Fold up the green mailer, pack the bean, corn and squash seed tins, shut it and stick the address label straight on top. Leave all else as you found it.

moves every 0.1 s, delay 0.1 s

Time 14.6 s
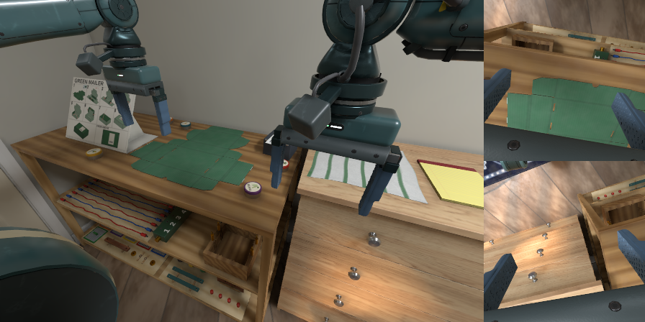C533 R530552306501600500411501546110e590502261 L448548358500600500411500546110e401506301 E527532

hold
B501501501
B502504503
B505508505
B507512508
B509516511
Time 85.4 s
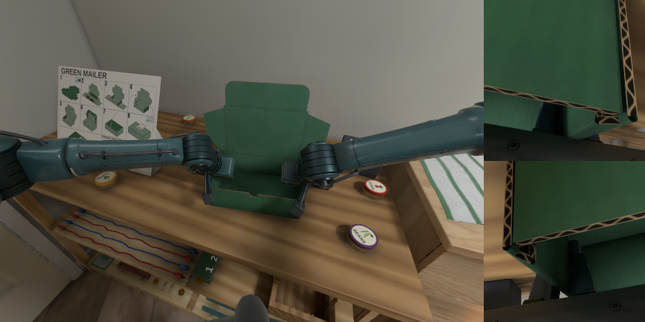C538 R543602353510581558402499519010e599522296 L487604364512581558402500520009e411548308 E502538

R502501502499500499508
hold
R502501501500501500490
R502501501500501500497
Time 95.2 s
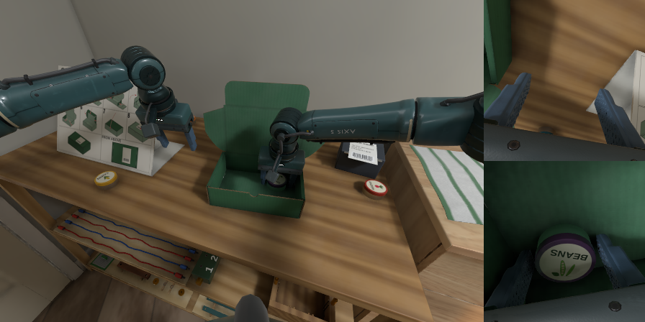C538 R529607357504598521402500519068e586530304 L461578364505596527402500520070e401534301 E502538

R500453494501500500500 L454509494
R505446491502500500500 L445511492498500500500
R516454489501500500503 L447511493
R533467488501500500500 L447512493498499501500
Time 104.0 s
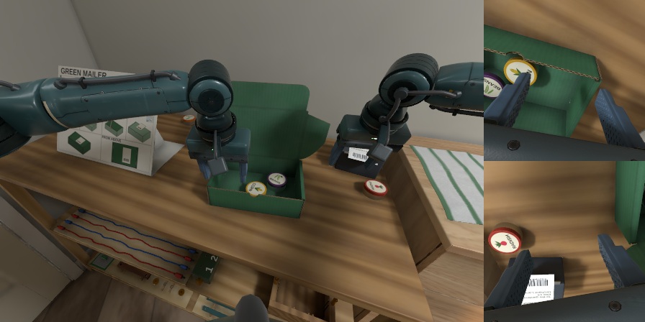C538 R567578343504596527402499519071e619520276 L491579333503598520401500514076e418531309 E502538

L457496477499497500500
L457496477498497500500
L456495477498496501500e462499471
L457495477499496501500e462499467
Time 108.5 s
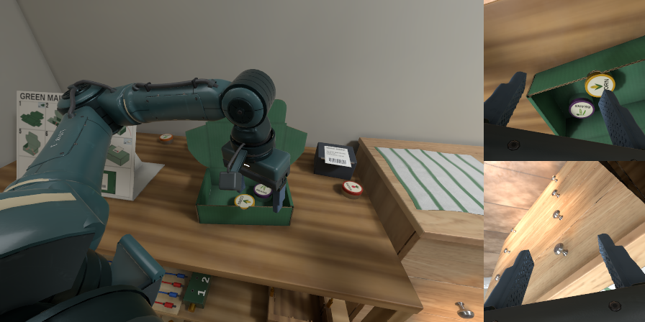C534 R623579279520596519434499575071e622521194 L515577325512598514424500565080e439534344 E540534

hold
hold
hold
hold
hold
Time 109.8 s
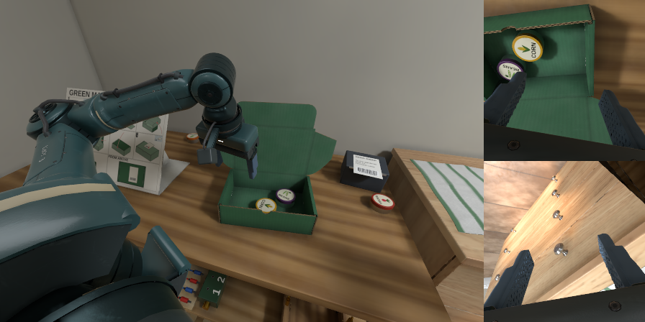C533 R627579269522596517440499580071e619521184 L497569347512594531412496547080e421540338 E545533

L465485536508487497500
L469481537508488497500
L474476538508488496500
L480472538508487496500
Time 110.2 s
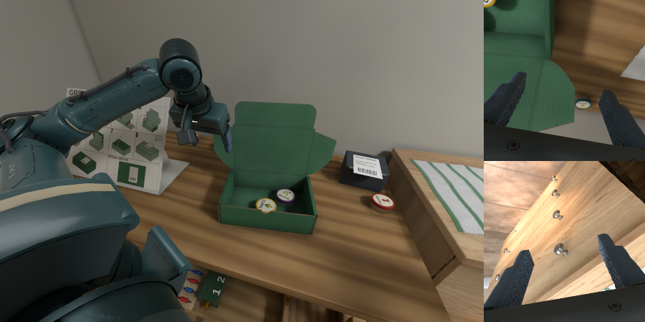C533 R627579269522596517440499580071e619521184 L483562364510589545404496529080e410544329 E545533

L488469538506487497500
L494468539505488497500
L498475542504490497500
L500485546502491497500
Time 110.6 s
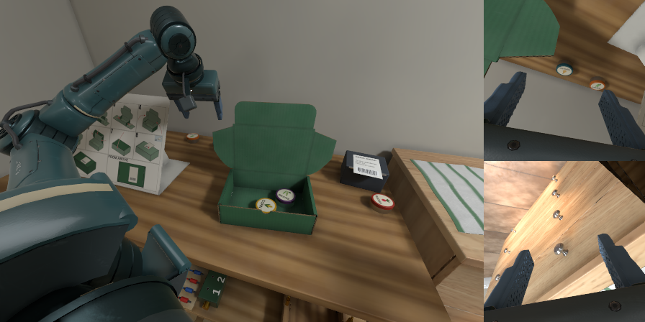C533 R627579269522596517440499580071e619521184 L478548381506584553400500510080e413543331 E545533

L501500547500495499500
L502514547498498500500
L502524544497500500500e512496507
L502530540497501501500
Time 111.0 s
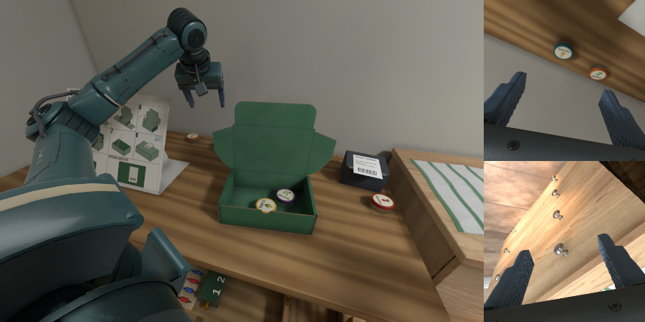C533 R627579269522596517440499580071e619521184 L478550402503586552400502503080e421540337 E545533

L501533536496500501500
L501538534495500501500
L502540532496501500500
L502541530496501500500
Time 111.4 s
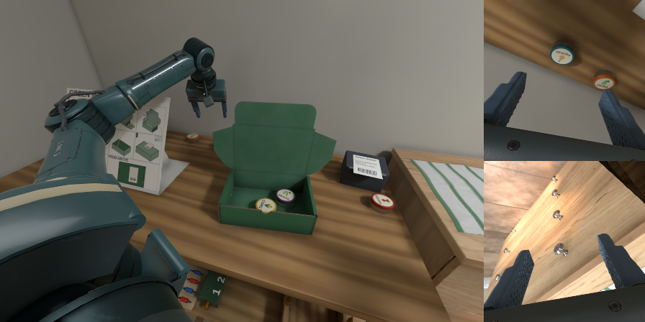C533 R627579269522596517440499580071e619521184 L478566418502589546400501503080e426540341 E545533

L501541529497500501500
L501542529498500501500
L502543529498500500500
L502540527
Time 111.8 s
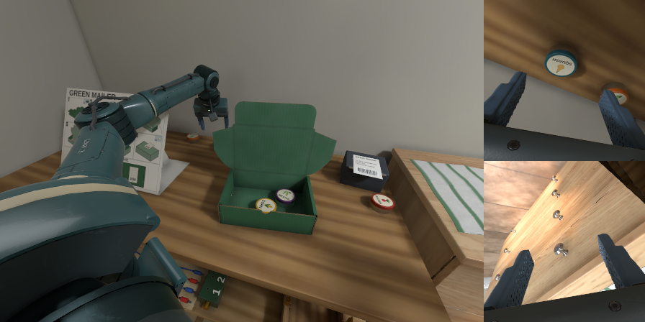C533 R627579269522596517440499580071e619521184 L478584431501591541400500503080e435543345 E545533

L501524516
L501508505
hold
hold
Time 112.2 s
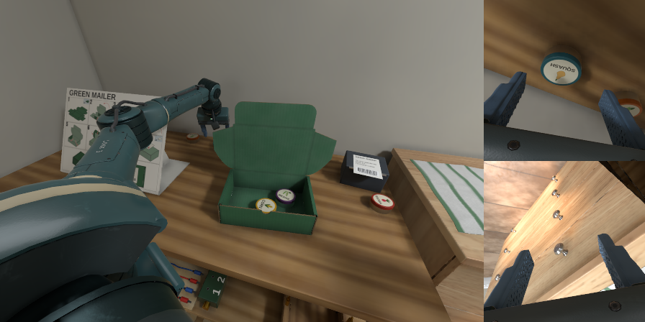C533 R627579269522596517440499580071e619521184 L478592437501591541400500503080e442545348 E545533

hold
hold
L502513505e507501503
L503525511e516503506
L503529513e519508504
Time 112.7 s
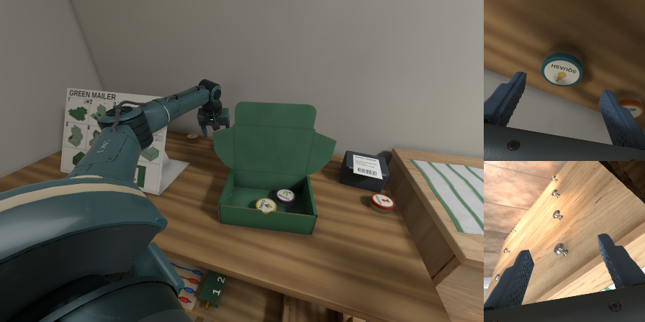C533 R627580269522596517440499580071e619521184 L478594438501591541400500503080e444546348 E545533

L502526512
L501521509
L500515507
L500508504
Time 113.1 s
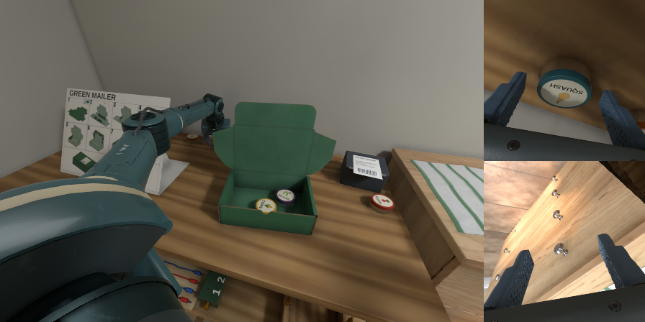C533 R627580269522596517440499580071e619521184 L479606443501591541400500503080e452550350 E545533

hold
hold
L499499500500500500469
hold
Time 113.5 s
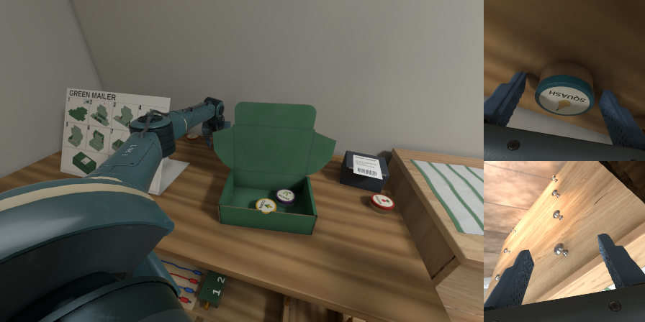C533 R627580269522596517440499580071e619521184 L479608444501591541400500503080e454551350 E545533

L500500500
hold
hold
hold
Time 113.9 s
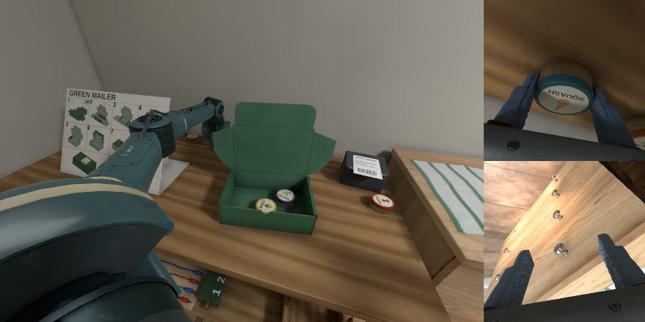C533 R627580269522596517440499580071e619521184 L479608444501591541400500503056e454551350 E545533

hold
hold
L500500500500500500490
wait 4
L500479496
L499458490
L498451482
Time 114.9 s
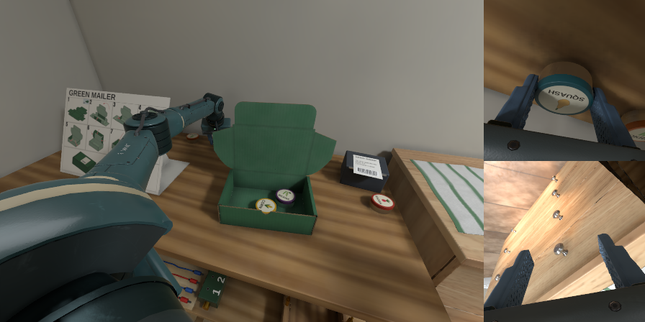C533 R627580269522596517440499580071e619521184 L479602442501591541400500503056e452549350 E545533

L498455477501500500500
L498459473502500500500
L498460469502500499500
L498461468502500499500
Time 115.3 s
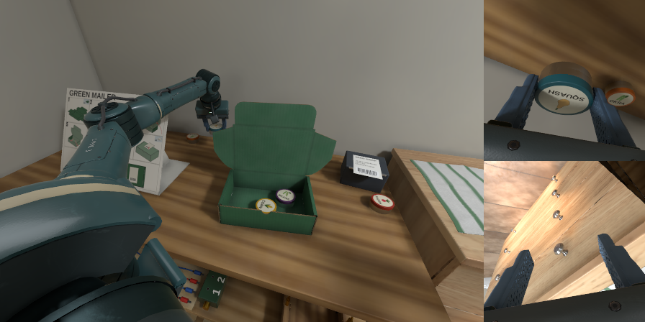C533 R627580269522596517440499580071e619521184 L478582432501590543400500503056e438543346 E545533

L497463468503500500500
L497465465503500500500
L496469461502500499500
L493480458502500499500
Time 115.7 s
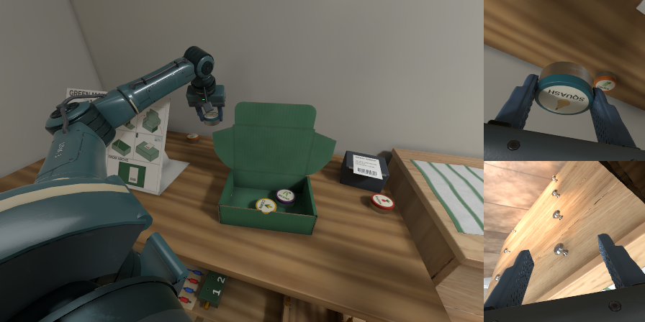C533 R627580269522596517440499580071e619521184 L477566417502588548400501503056e426541341 E545533

L490491454
L489501452
L489508452
L490510451498500501500e476509478
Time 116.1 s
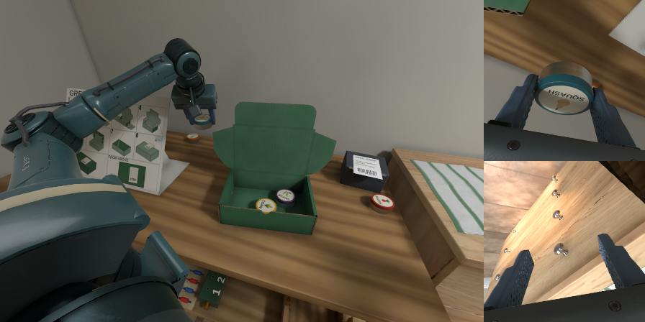C533 R627580269521596517440499580071e619521184 L472563396503587550400502503056e414543332 E545533

Re500501500 L493508450497500501500e482511481
L502508452496501500500
L514511456495501500500
L528516466495500501500
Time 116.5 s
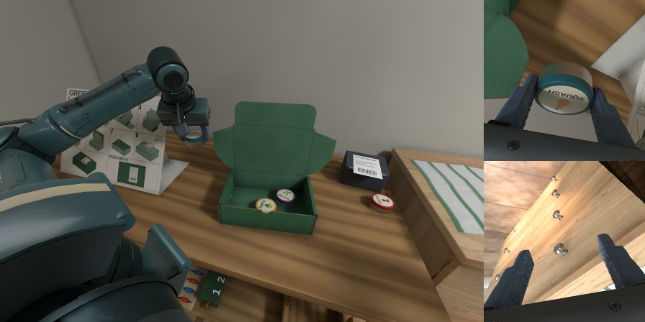C533 R627579269522596517440499580071e619521184 L471567375503588547400501504056e406547324 E545533

L539518478496500501500
L545520486496500501500
L546520490496500500500
L545521492
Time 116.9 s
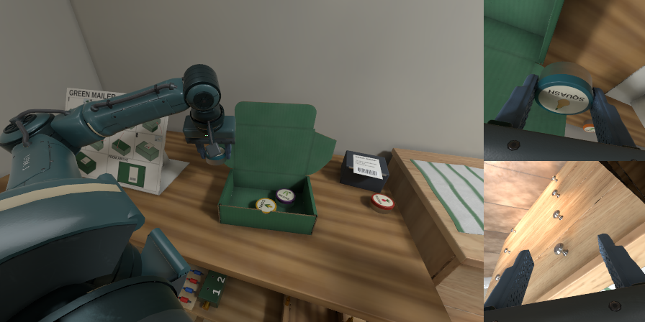C533 R627579269522596517440499580071e619521184 L488575366501591541400500503056e414544332 E545533

L542524494498501500500
L536532496
L528539497500500499500
L517544500e513506506
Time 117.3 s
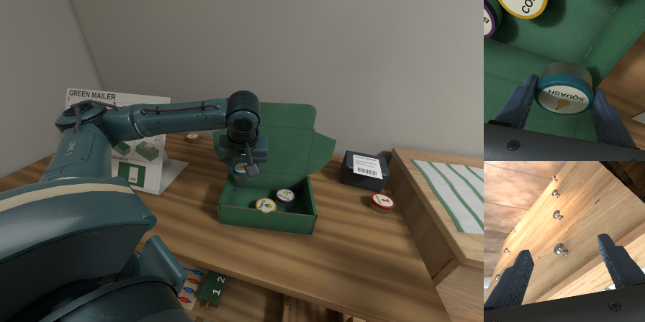C533 R627579269522596517440499580071e619521184 L505587363501592539400499504056e429543342 E545533

L507546502e506507504
L501538502
L499527502500500500512
L499514501
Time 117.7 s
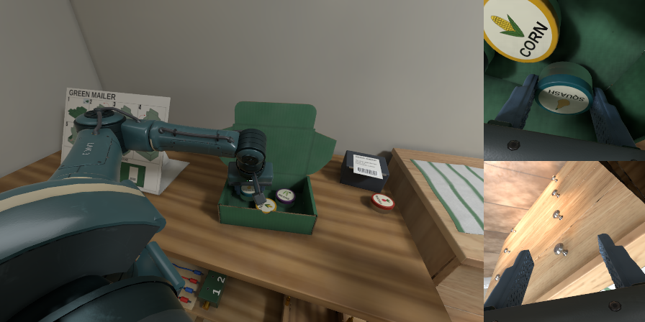C533 R627579269522596517440499580071e619521184 L508605363501592539400500503056e433546344 E545533

L500504500
hold
hold
hold
L500481497498507501500
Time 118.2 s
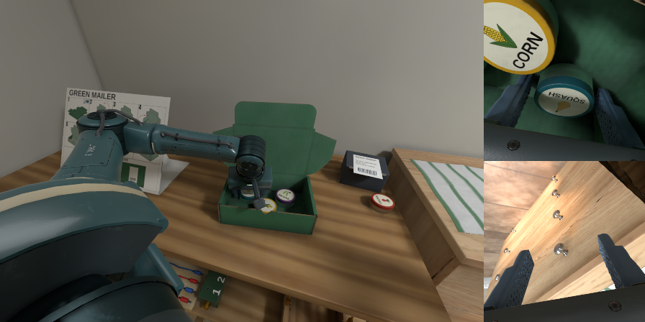C533 R627579269522596517440499580071e619521184 L508608363501592539400500503068e433547344 E545533

L500462494496514502500
L501455491495517502500
L503458487495516502500
L507464478495516502500
